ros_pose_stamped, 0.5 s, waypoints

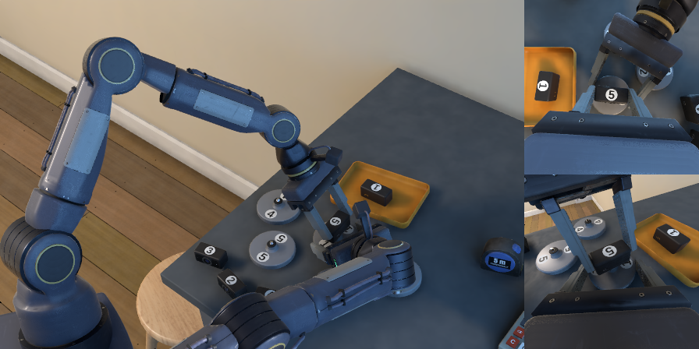R 584 247 888, -23 82 -52, 96 27 0, 89. L 582 256 926, 33 -37 -86, -75 -66 0, 59. Camera 357 -824 2162, 7 71 -70, 97 -20 -11
right_pose: {position: {x: 0.5838, y: 0.2474, z: 0.8879}, orientation: {x: -0.528, y: -0.695, z: -0.296, w: 0.388}}
right_gripper: {position: 0.0886}
left_pose: {position: {x: 0.5816, y: 0.2563, z: 0.9255}, orientation: {x: 0.881, y: -0.395, z: 0.237, w: 0.106}}
left_gripper: {position: 0.0593}

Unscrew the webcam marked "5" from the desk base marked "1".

right_pose: {position: {x: 0.5846, y: 0.2474, z: 0.8881}, orientation: {x: -0.531, y: -0.693, z: -0.298, w: 0.386}}
right_gripper: {position: 0.0732}
left_pose: {position: {x: 0.5809, y: 0.2564, z: 0.9243}, orientation: {x: 0.967, y: -0.016, z: 0.256, w: 0.004}}
left_gripper: {position: 0.0465}
